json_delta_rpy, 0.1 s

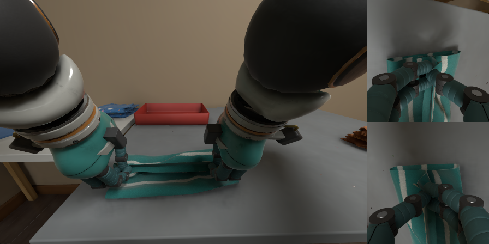R 408 -75 837, 50 2 -87, -87 -3 -50, 0, tips 0 -5 146, 12 3 147, -12 5 147. L 394 126 836, 50 3 -87, 87 4 50, 0, tips 0 7 145, 12 -3 146, -12 -1 147. Base. Head 0 22. Camera 197 0 1018, 93 0 -37, 0 -100 0

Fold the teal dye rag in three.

{"right": {"position": {"x": 1.9, "y": 0.2, "z": 0.8}, "rotation": {"roll": -0.3, "pitch": 0.4, "yaw": 0.0}}, "left": {"position": {"x": 1.6, "y": -0.1, "z": 0.5}, "rotation": {"roll": 0.0, "pitch": 0.4, "yaw": 0.2}}}
